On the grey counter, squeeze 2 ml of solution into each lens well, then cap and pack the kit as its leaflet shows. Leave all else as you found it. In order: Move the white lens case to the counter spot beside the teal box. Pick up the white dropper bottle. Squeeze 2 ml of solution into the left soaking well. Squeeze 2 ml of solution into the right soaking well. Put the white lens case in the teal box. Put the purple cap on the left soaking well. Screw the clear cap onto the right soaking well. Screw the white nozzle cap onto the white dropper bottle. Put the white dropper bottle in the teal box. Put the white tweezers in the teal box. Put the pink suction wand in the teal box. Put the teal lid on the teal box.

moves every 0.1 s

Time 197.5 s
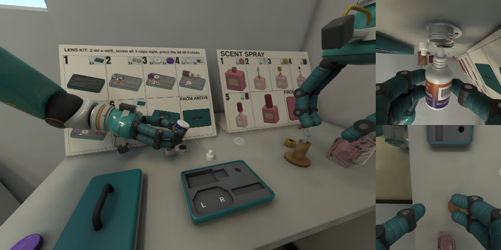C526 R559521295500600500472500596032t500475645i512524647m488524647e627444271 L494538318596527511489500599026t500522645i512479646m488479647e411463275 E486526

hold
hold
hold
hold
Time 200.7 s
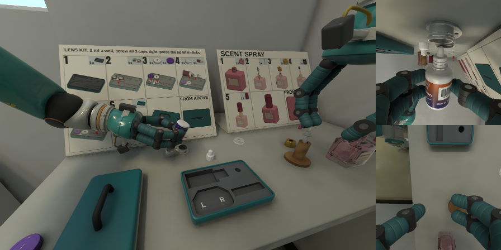C526 R559521295500600500472500596032t500475645i512524647m488524647e627444271 L494538318596527511489500599026t500522645i512479646m488479647e411463275 E486526

hold
hold
hold
hold
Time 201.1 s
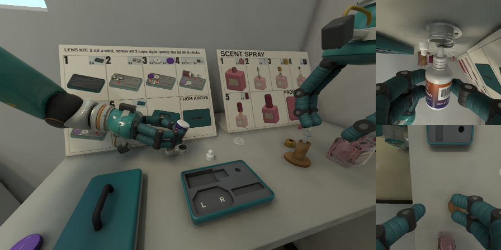C526 R559521295500600500472500596032t500475645i512524647m488524647e627444271 L494538318596527511489500599026t500522645i512479646m488479647e411463275 E486526

hold
hold
hold
hold
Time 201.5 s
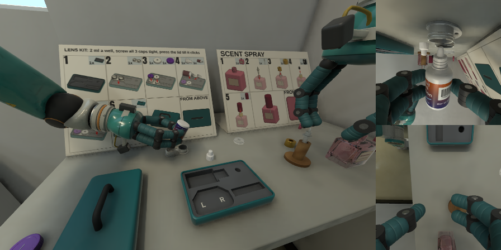C526 R559521295500600500472500596032t500475645i512524647m488524647e627444271 L494538318596527511489500599026t500522645i512479646m488479647e411463275 E486526

hold
hold
hold
hold
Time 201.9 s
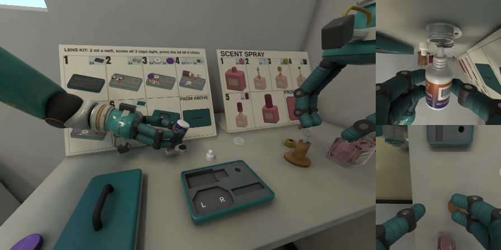C526 R559521295500600500472500596032t500475645i512524647m488524647e627444271 L494538318596527511489500599026t500522645i512479646m488479647e411463275 E486526

hold
hold
Lm500510497
hold
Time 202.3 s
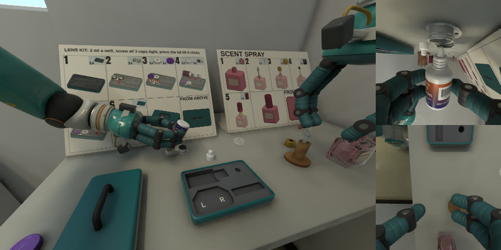C526 R559521295500600500472500596032t500475645i512524647m488524647e627444271 L494538318596527511489500599026t500522645i512479646m488479647e411463275 E486526

hold
hold
hold
hold
